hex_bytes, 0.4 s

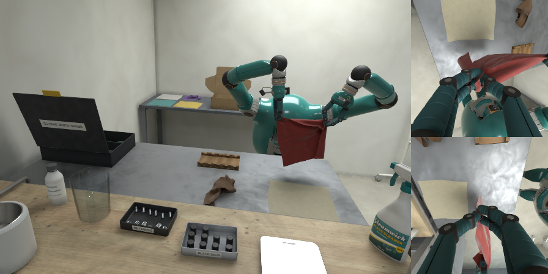R 345 331 1152, 13 99 -2, 16 0 99, 0, tips 0 -5 146, 12 5 148, -12 6 147. L 552 340 1119, -39 92 6, -87 -38 30, 0, tips 0 5 146, 12 -5 147, -12 -5 147. Base. Camera 621, 1 36 93, 100 -3 0

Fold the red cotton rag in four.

800800800800800800FFF8008008008008008008008008007FE7F281975F829B0BFFF800800800800800800800800800800800800
